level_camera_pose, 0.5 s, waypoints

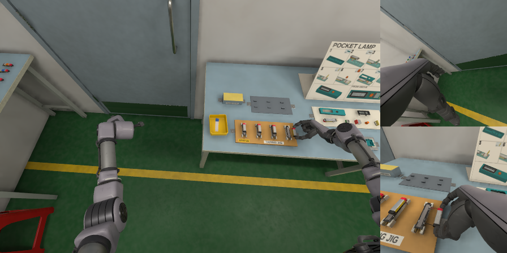R 549 801 337, -51 86 4, 19 6 98, 30, tips 15 15 124, 23 75 126, 5 44 68, -11 40 60, -27 38 55. L -356 811 358, -20 98 -3, 60 10 -79, 96, tips 15 12 123, 26 -105 124, 5 -106 125, -16 -106 122, -40 -102 103. Base. Camera 1644, 0 91 42, 100 0 0
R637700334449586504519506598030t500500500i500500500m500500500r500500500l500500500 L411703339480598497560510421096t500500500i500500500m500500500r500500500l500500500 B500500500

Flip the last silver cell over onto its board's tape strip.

R636697334468595502518505598015t500506499i499494499m500501499r500501498l500500499
